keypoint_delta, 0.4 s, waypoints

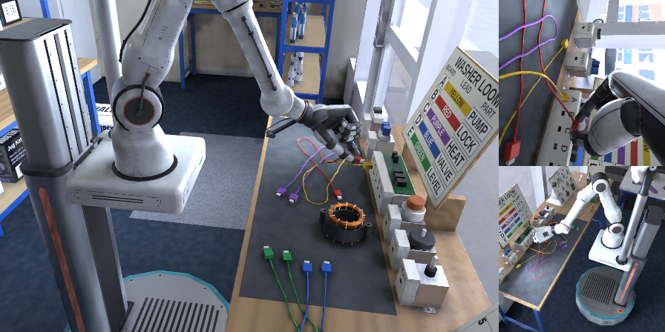R 324 594 1050, 66 62 -42, 56 -5 82, 5, tips 21 47 176, 24 82 178, 10 64 89, -14 61 80, -31 59 72. Base. Camera 1555, 1 52 85, 100 -3 0

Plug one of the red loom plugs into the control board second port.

R501494489528502554512502551t503522493i503478492m500500500r500500500l501500500 B500500500
